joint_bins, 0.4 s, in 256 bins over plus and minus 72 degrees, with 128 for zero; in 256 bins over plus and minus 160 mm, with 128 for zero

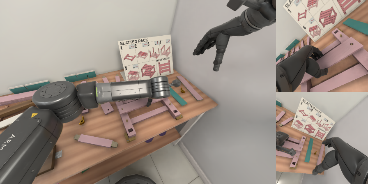R joints 128 68 -78 109 -92 95 -140, 467 -328 1088, 0 0 -100, 100 0 0, 96, tips 15 -12 123, 21 106 124, 4 106 125, -13 107 122, -28 104 102. L joints 96 -7 -90 83 50 -98 102, 510 -130 830, 1 -1 -100, -97 -24 -1, 44, tips 15 -17 124, 21 -76 125, 4 -76 125, -12 -76 121, -27 -73 109. Torso joints 179. Base. Camera 164 -18 1262, 69 -14 -71, -17 -99 3

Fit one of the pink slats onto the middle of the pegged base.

128 128 128 128 128 128 128 255 128 128 128 128 128 128 128 128 128 128 128 128 128 128 128 127 128 127 128 127 129 129 78 129 123 126 128 130 127 128 129 127 128 128 128 128 128 128 128 128 128 128
